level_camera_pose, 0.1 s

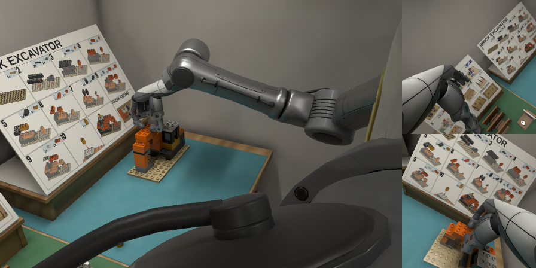R -144 468 841, -9 99 -10, -90 -4 43, 6, tips 17 34 122, 18 65 123, 7 49 67, -11 46 60. L -341 211 403, 0 100 0, 77 0 -63, 104, tips 9 10 133, 25 -112 135, 6 -113 135, -11 -113 131. Base. Camera 581, 0 50 87, 100 0 0
R464617460491599490410496543006t500500500i500500500m500500500r500500500 L415553351500600500577500437104t500500500i500500500m500500500r500500500 B500500500

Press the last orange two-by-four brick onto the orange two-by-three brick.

R464620461492599490410497544000t500514496i502487494
